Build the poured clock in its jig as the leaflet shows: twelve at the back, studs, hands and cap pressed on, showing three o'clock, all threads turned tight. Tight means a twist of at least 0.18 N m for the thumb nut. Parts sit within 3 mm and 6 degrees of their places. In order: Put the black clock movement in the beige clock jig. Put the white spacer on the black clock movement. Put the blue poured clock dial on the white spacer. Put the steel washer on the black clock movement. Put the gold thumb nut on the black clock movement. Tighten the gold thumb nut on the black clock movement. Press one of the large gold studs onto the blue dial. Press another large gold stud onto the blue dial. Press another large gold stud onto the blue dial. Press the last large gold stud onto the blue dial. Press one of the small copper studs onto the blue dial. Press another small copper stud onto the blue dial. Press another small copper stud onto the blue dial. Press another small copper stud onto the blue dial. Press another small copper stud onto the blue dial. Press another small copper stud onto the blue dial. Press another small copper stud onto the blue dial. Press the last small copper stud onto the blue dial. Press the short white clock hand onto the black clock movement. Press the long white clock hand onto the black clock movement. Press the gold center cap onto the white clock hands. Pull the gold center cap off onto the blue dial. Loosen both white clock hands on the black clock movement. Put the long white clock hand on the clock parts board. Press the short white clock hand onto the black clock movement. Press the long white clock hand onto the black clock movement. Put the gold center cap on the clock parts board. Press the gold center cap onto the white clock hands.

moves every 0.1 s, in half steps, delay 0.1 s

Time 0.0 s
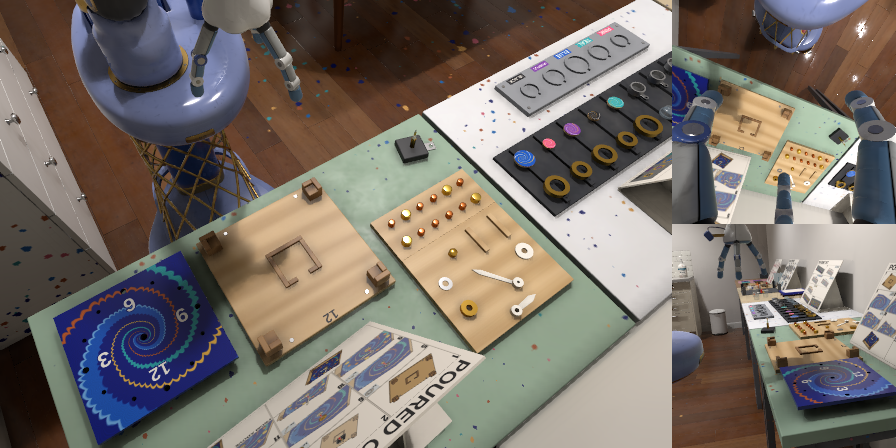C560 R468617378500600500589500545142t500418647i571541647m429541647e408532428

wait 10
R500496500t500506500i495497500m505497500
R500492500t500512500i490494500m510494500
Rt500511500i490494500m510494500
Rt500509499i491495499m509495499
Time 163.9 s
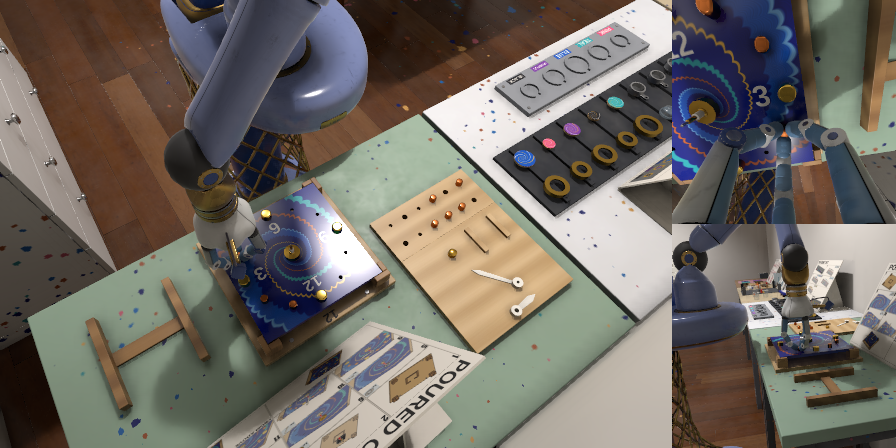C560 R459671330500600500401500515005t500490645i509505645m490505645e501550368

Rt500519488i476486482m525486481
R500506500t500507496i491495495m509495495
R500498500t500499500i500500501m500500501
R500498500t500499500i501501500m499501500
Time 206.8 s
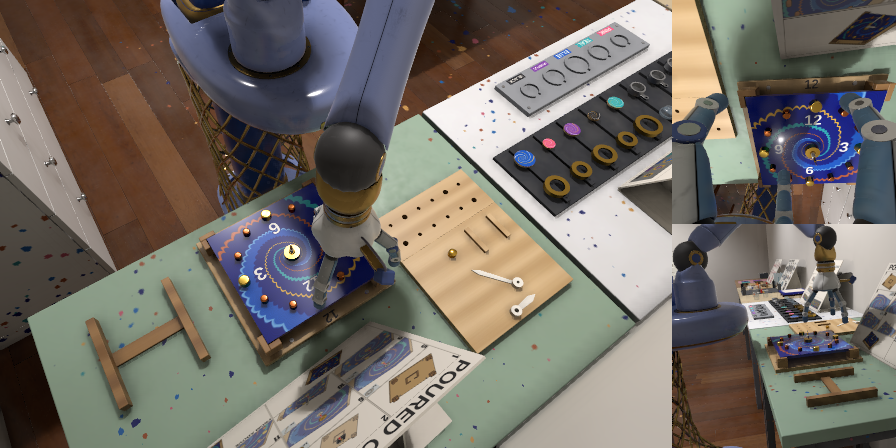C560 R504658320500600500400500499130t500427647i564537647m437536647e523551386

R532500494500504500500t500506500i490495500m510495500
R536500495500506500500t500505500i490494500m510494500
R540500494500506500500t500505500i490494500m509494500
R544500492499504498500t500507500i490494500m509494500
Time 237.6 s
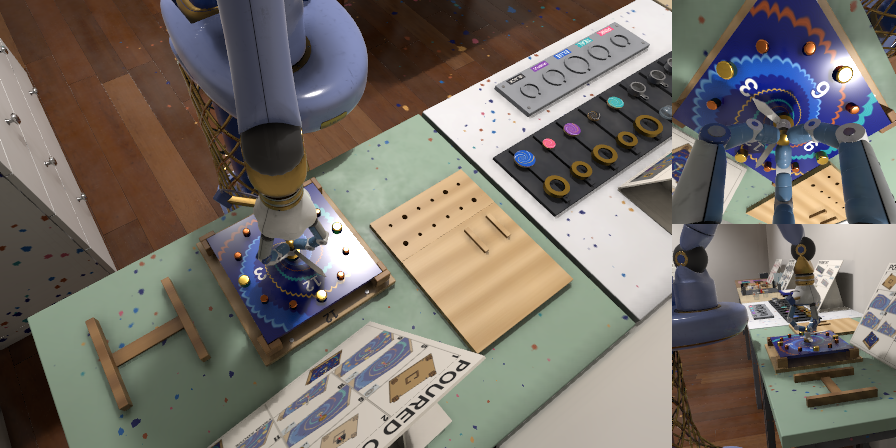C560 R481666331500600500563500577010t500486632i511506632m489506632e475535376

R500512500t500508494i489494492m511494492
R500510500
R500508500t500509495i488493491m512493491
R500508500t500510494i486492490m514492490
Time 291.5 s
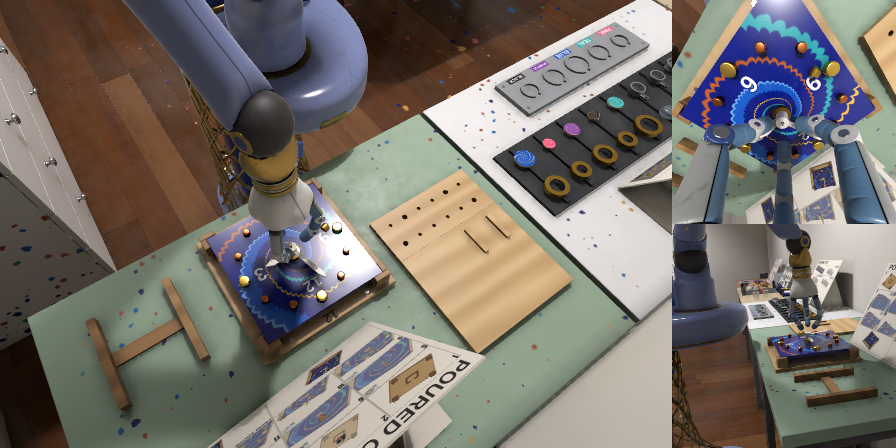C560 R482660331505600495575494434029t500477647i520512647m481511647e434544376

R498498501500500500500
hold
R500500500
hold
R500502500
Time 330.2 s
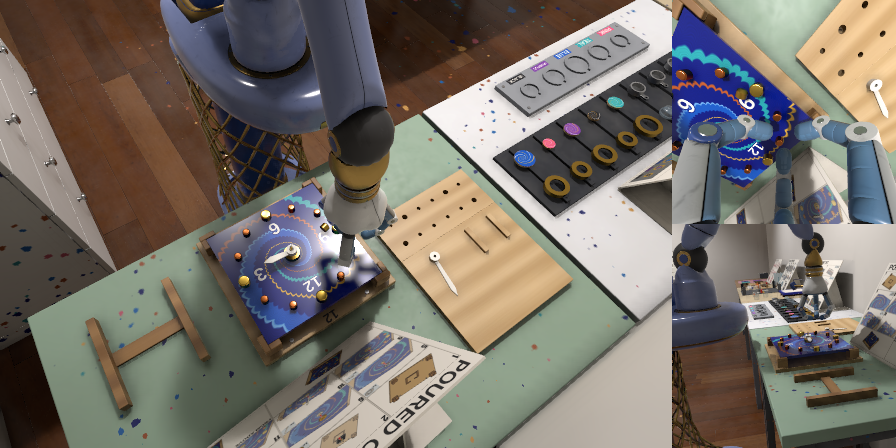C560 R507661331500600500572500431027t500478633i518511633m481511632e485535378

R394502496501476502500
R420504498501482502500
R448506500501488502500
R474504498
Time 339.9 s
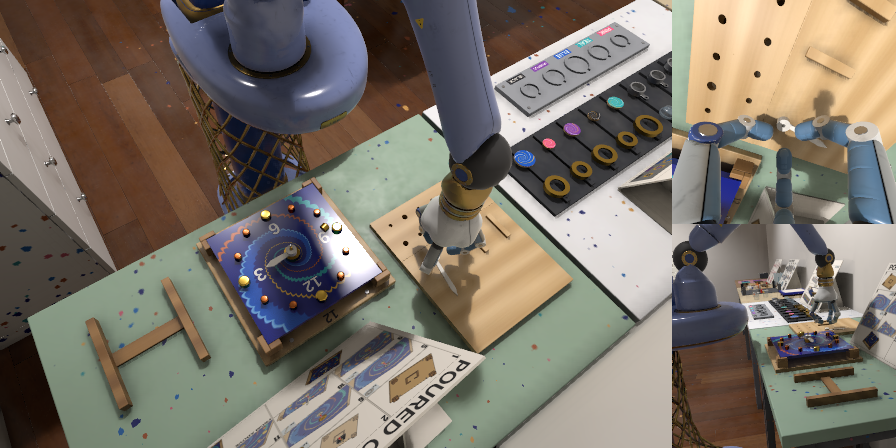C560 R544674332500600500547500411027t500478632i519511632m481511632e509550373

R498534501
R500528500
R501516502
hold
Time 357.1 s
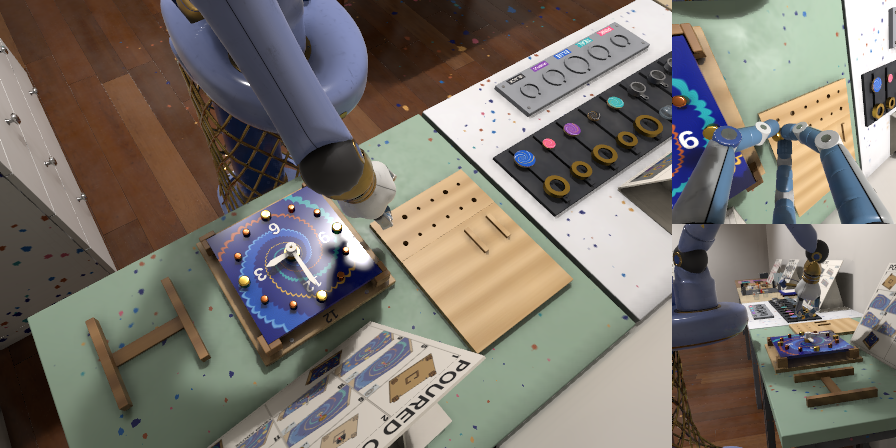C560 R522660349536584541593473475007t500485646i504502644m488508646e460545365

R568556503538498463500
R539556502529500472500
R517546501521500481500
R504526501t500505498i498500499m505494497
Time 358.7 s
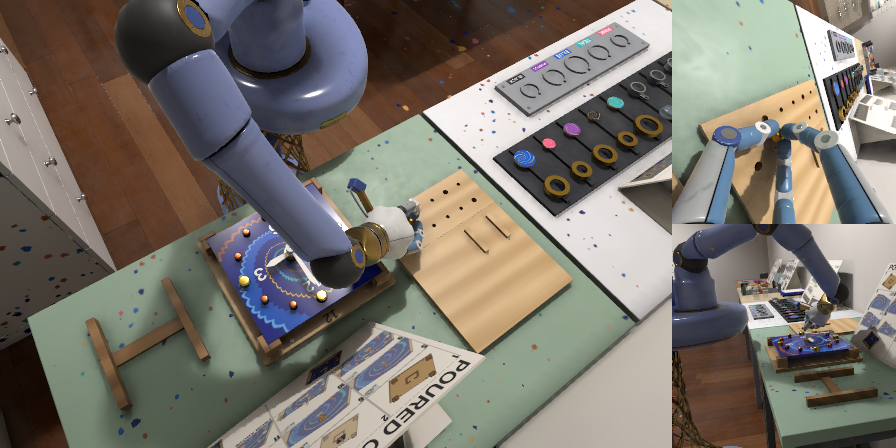C560 R534674349554557562584458466007t500485646i504503645m487507646e456580345

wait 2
R500500500
R500502500
R500504500
R499504498
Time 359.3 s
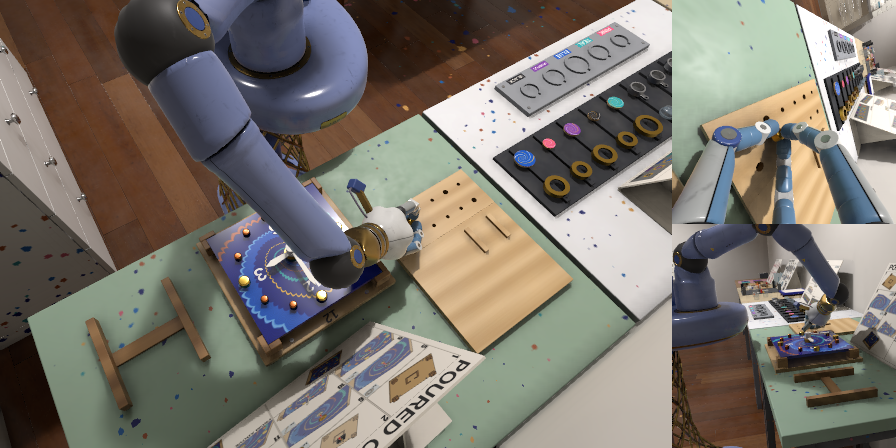C560 R534675349554557562584458466007t500485646i504503645m487507646e456580345

R499504498
R498504501
R498504501
R499504498
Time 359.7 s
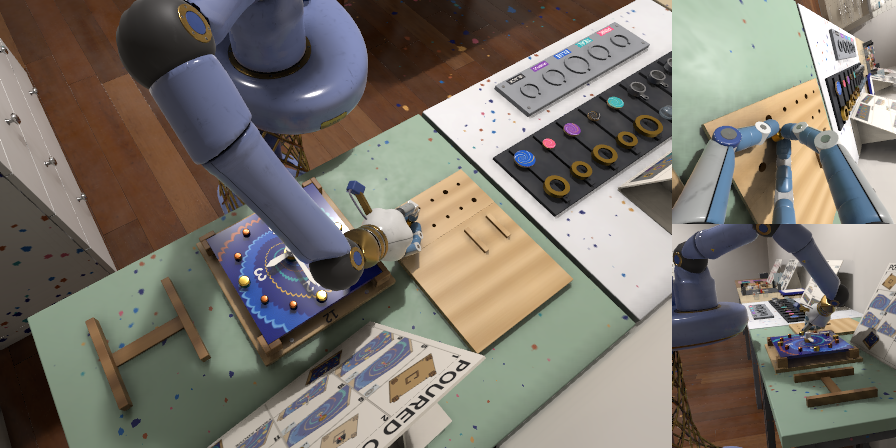C560 R534676349554557562584458466007t500485646i504503645m487507646e456581345

R499504498
R500502500
hold
hold
Rt500502499i499500500m503498499
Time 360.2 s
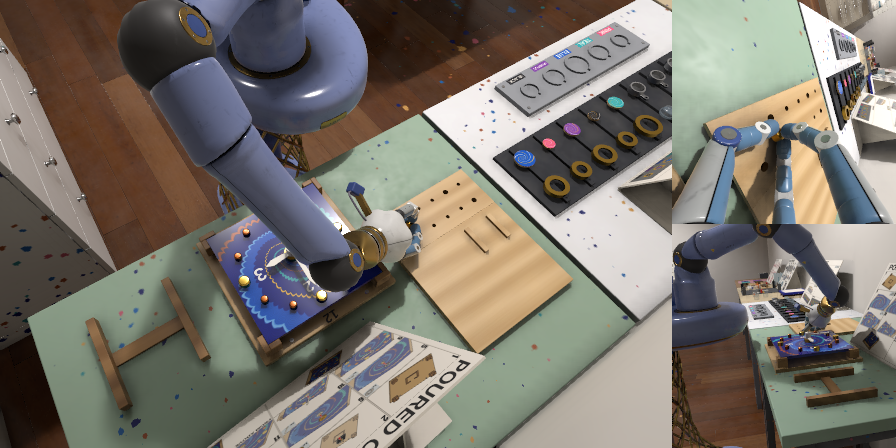C560 R534677349554557562584458466007t500485646i504503645m487507646e456582345

Rt500499500i499500500m501500500
Ri501500500m499500500
Rt500498500i502501500m498500500
Rt500498500i503502500m498501500
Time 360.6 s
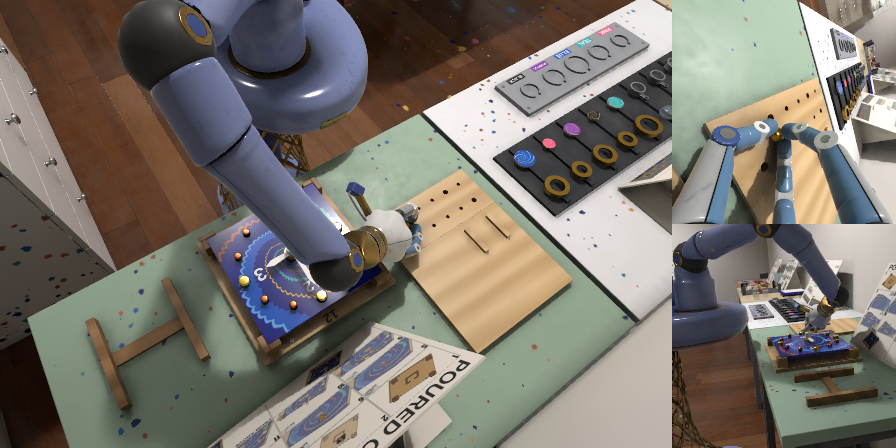C560 R534677349554557562584458466009t500483646i505503645m486508647e456582345

Rt500497500i503502500m497501500
Ri504502500m497502500
Rt500499500i506504501m499501500
Ri507504501
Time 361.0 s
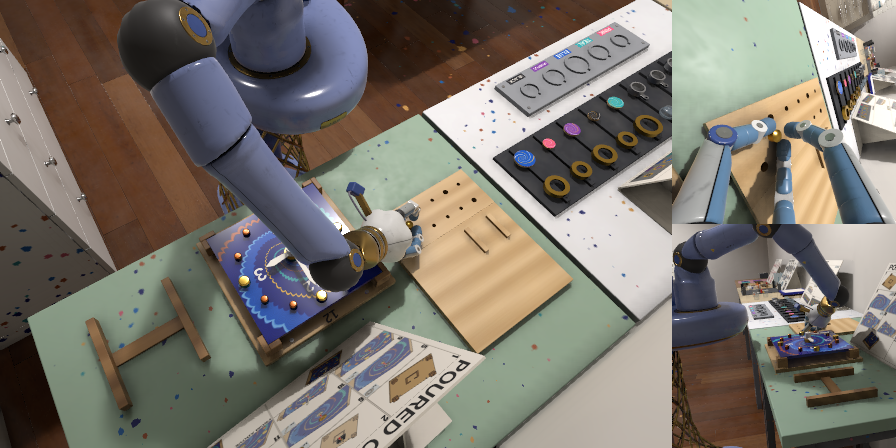C560 R534677349554557562584458466016t500481646i508505645m483510647e456582345

hold
R500498500
R500496500
R500494500i502501500
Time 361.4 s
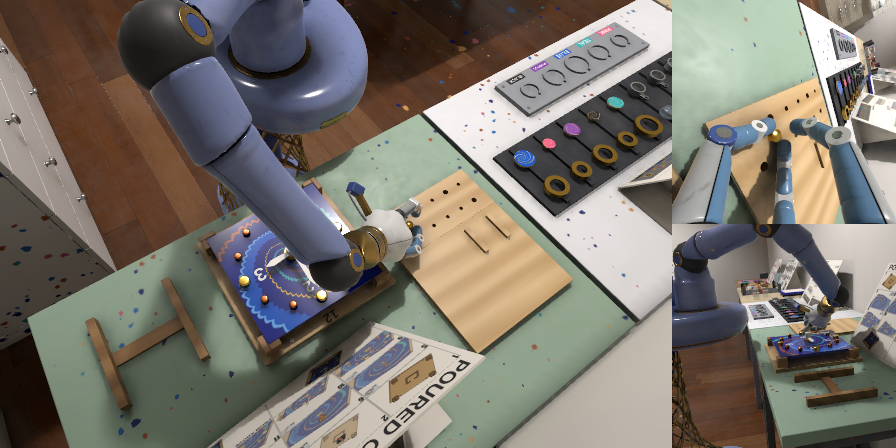C560 R534676349554557562584458466021t500481646i514508646m483510647e456582345

R500492500i502501500
R500492500i502501500
hold
hold
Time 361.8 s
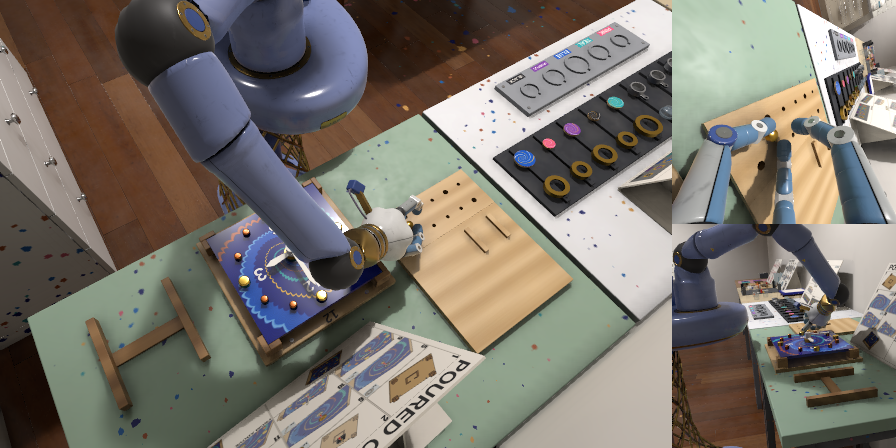C560 R534675349554557562584458466022t500481646i516509646m483510647e456580345

hold
R501486502499498503500
R501474502495498504500
R501474502483494512500
R501480502471490520500
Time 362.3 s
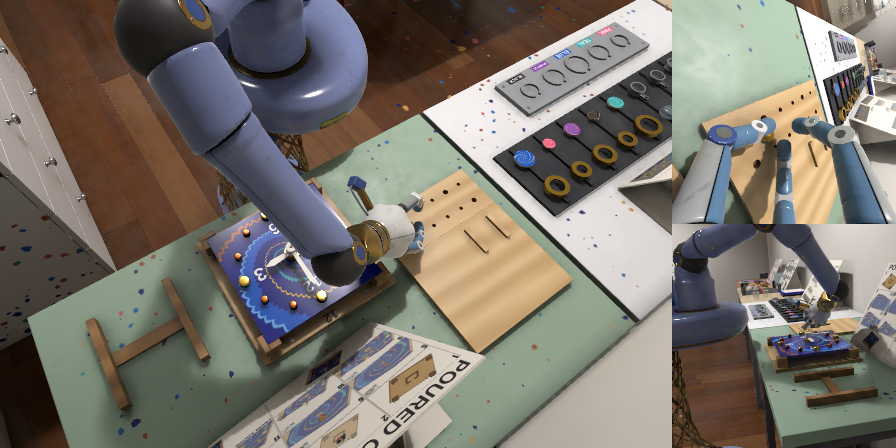C560 R534672349553559561585458468022t500481646i516510646m483510647e457577346

R503482503464488524500
R503482503460488525500
R503480503460488527500
R503482503460488527500
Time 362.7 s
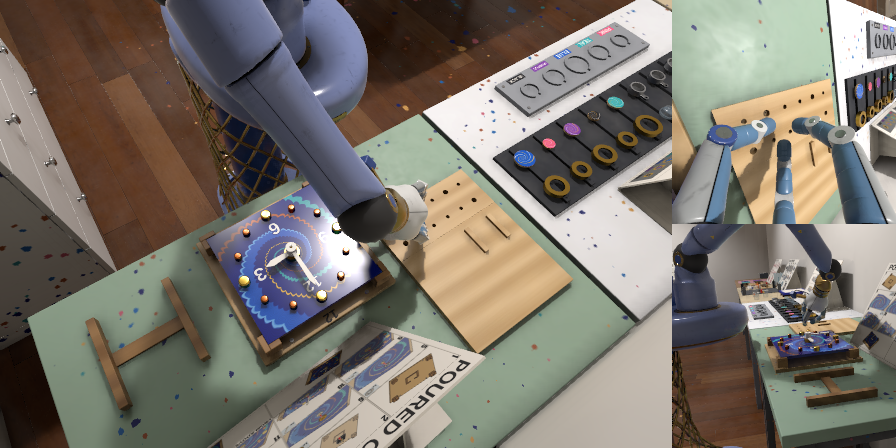C560 R534669349537581546593467485022t500481646i516510646m483510647e466559353

R503482503460488527500
R501482504460488527500
R501482504460488527500
R501484502464490524500
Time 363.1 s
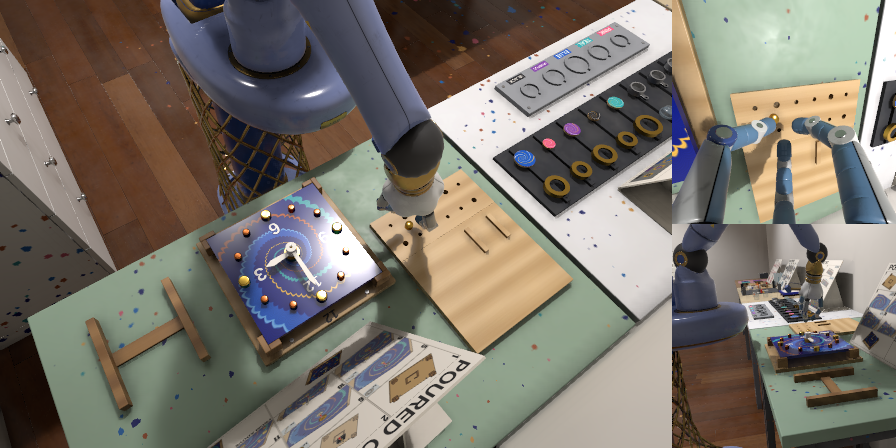C560 R534666349518595525598482499022t500481646i516510646m483510647e481544367

R503488501473492519500
R501492502481494514500
R500496500490496507500
hold
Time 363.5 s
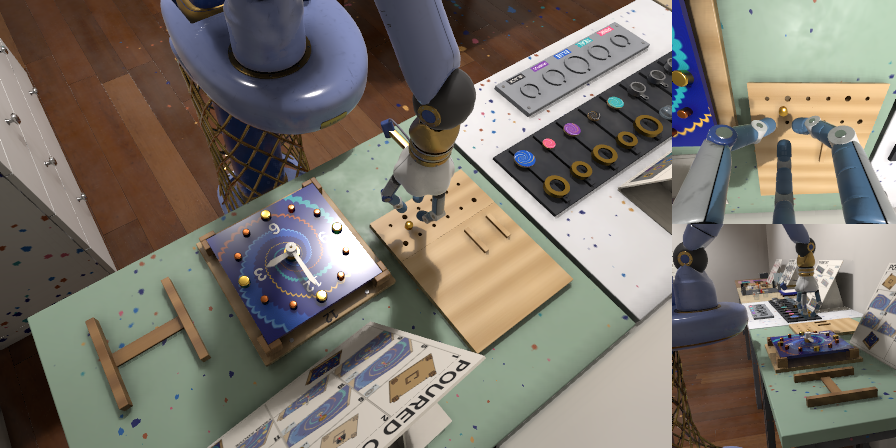C560 R534663349501600502600499509022t500481646i516510646m483510647e492537379

hold
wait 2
Rt500497502i503502502m497501501
Rt500482506i516509505m484509505
Rt500462506i535520505m465520505
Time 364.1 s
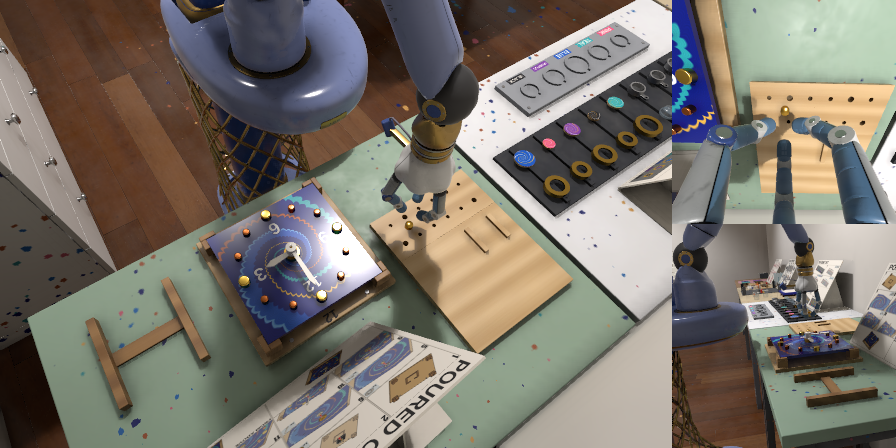C560 R534663349500600500600500510022t500481646i516510646m483510647e493537379

Rt500450501i547527500m453527500
Rt500457495i541523495m460523495
Rt500471494
Rt500486496
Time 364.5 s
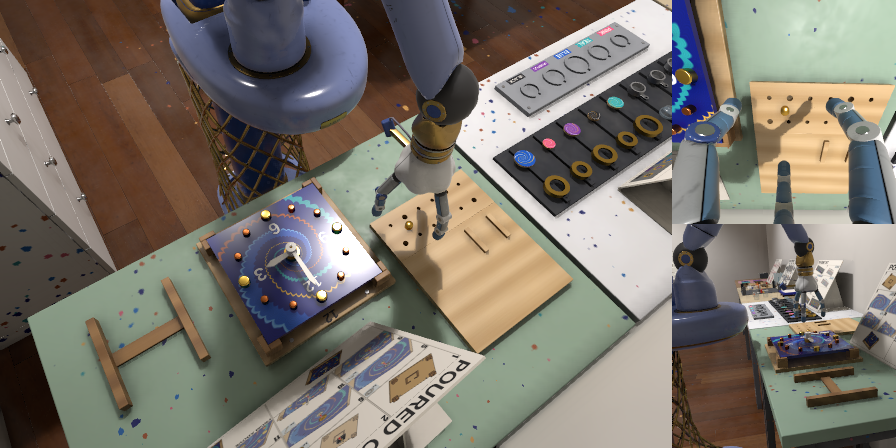C560 R534663349500600500600500510123t500431651i560535651m440535651e493537379

hold
hold
R500506500t500507500i495497500m504497500
R500512500t500513500i490495500m510494500
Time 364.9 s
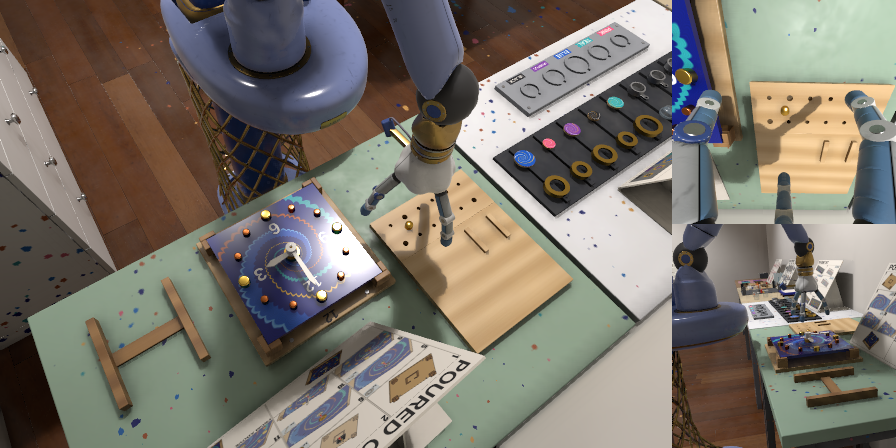C560 R534663349500600500600500510142t500417647i571540646m430540647e493537379

R500514500i489494500m510494500
R501514502t500509499i490495499m509495499
R501514502t500506500i490494500m509495500
R500512500t500506500i490494500m510495500
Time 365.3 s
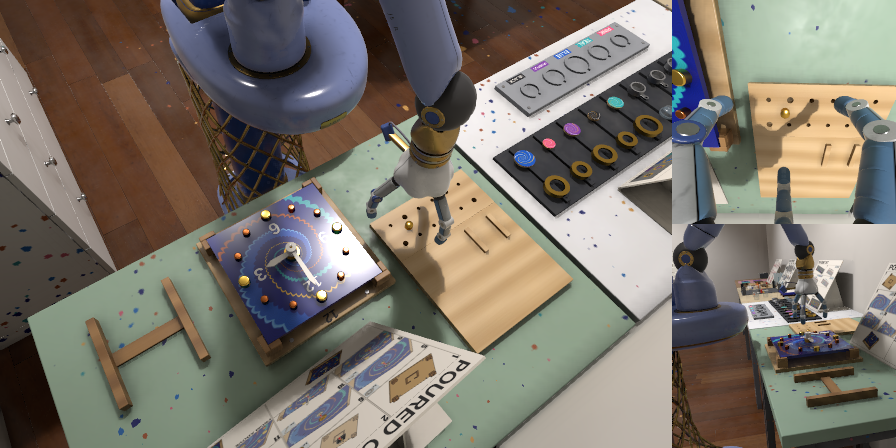C560 R534666349500600500600500510121t500430647i559534647m441534647e494538378

R500512500t500506500i489494500m511494500
R498514501t500507500i489494500m510494500
R498514501t500508500i489494500m510494500
R499512498t500508500i489494498m510494499
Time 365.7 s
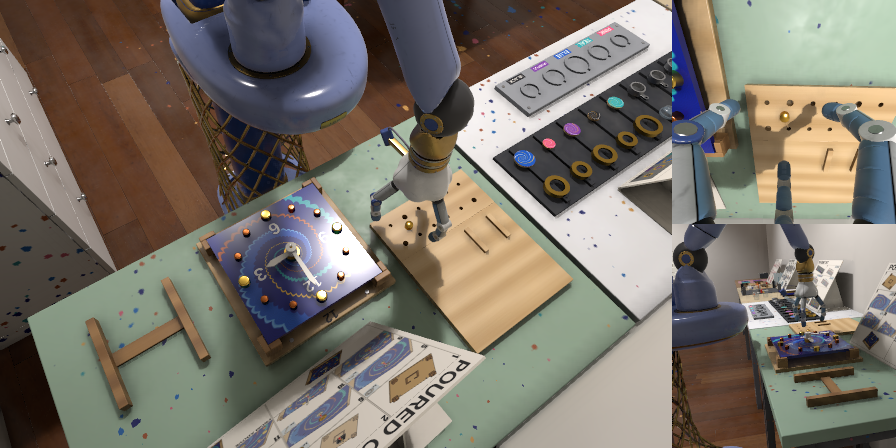C560 R534668349500600500600500510100t500437647i548528646m451528647e495540377

R500508500t500508500i490494494m510494495
R500502500t500509500i490494490m510494491
Rt500509499i489494488m511494487
Rt500510497i490494492m510494491
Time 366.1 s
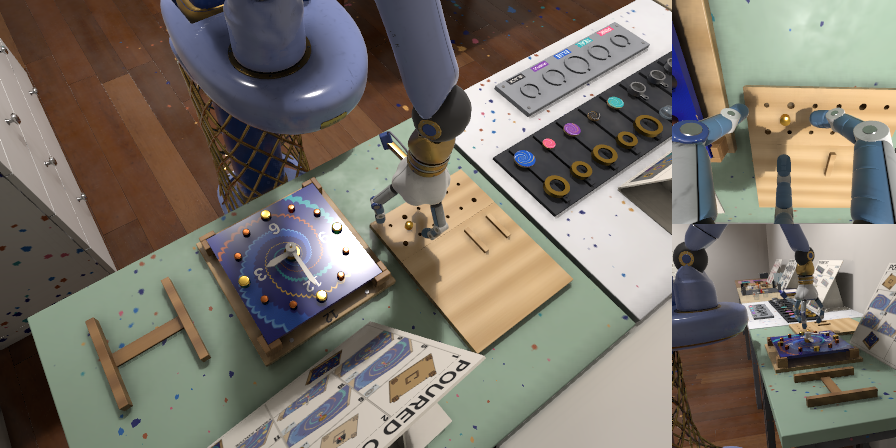C560 R533671349500600500600500510071t500448647i533519641m465520642e496541376

Rt500511492i491495495m510495494
Rt500512489i492495499m509495498
Rt500512489i495497499m505497499
Rt500511493i496497500m504497500
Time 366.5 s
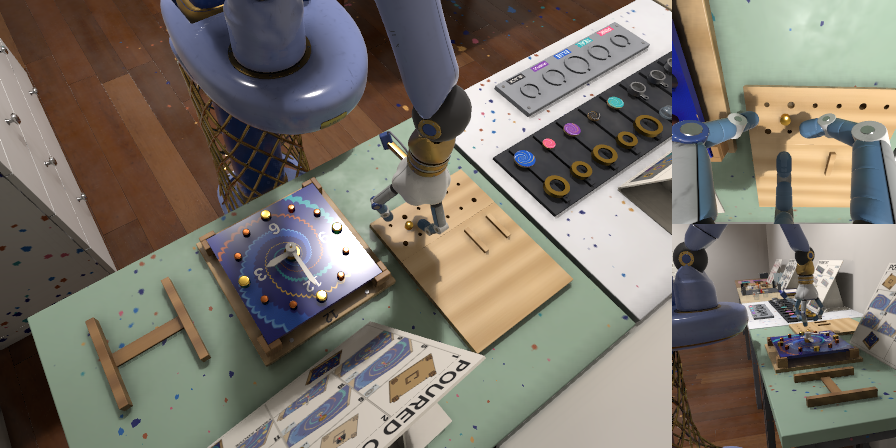C560 R533670349500600500600500510044t500463640i522513633m477513633e496541376

Rt500508497i497498500m503498500
Rt500506499
Rt500505500m502499500
Rt500505500
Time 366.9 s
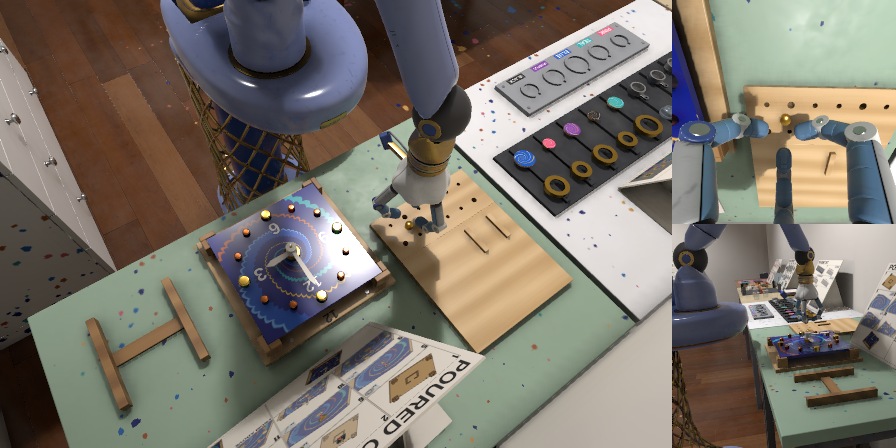C560 R533670349500600500600500510029t500474633i518510633m482511633e496541376

Rt500503499i498499499m502499499
Rt500504498i495497497m504498497
Rt500500499i499500500m501500500
Rt500501501i501501501m499501501
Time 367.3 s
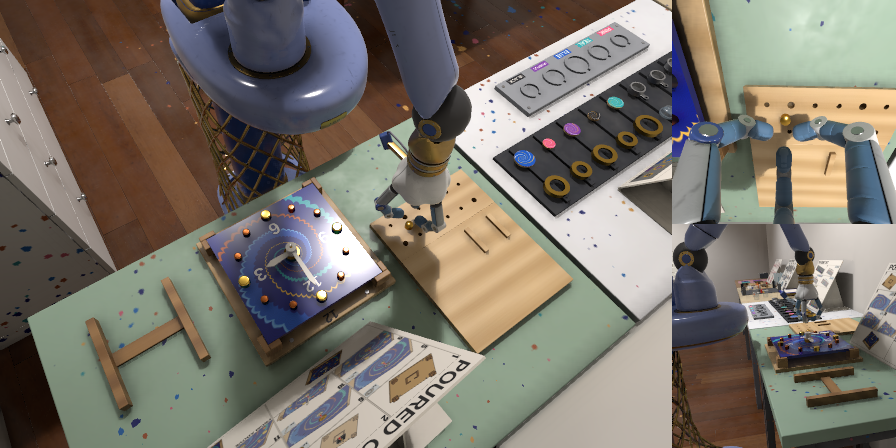C560 R533670349500600500600500510023t500479632i516509632m484509632e496541376

hold
Rt500501501
hold
hold
Ri501500500
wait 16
R501512502
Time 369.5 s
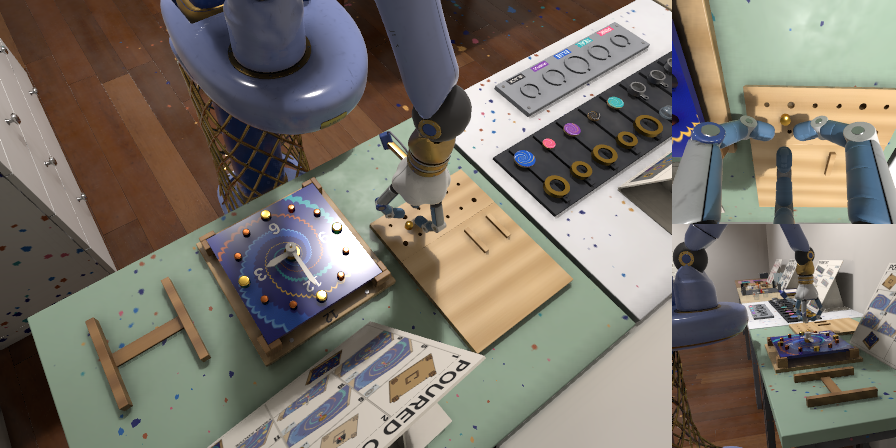C560 R533670349500600500600500510024t500480633i517510633m483510633e496541376

R503524501
R503536501
R502542499
R500536500
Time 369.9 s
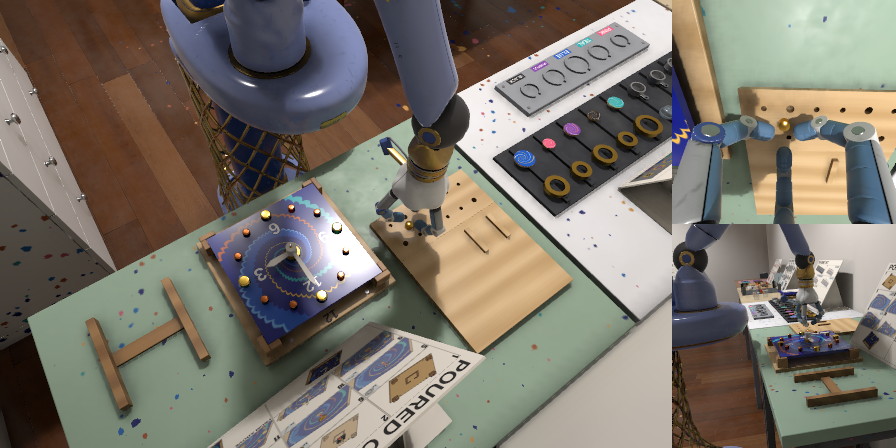C560 R534675349500600500600500510024t500480633i517510633m483510633e499544374

R500524500
R500512500
hold
hold
